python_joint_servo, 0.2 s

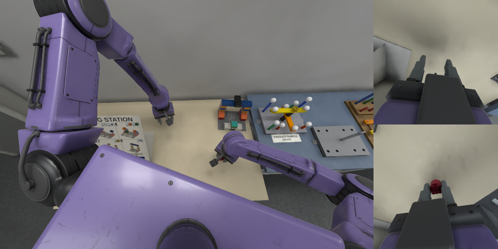R joints 52 40 87 120 -99 -98 135, 319 -87 56, 0 0 -100, -36 -93 0, 29. L joints 124 14 7 117 -59 -18 94, 399 245 82, 0 0 -100, 56 -83 0, 50. Torso joints 823. Base. Head 20 64. Camera 108 21 758, 41 15 -90, 34 -94 0
right.servo_j([0.916, 0.703, 1.515, 2.097, -1.733, -1.708, 2.355])
right.gripper.move(0.029)
left.servo_j([2.157, 0.251, 0.127, 2.037, -1.035, -0.311, 1.634])
left.gripper.move(0.050)
torso.move(0.823)
base.move(0.000, 0.000, 0.000)
head.move(0.351, 1.122)

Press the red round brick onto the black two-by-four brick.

right.servo_j([1.020, 0.676, 1.596, 2.015, -1.553, -1.766, 2.157])
right.gripper.move(0.001)
left.servo_j([2.156, 0.252, 0.127, 2.036, -1.035, -0.311, 1.633])
head.move(0.349, 1.121)
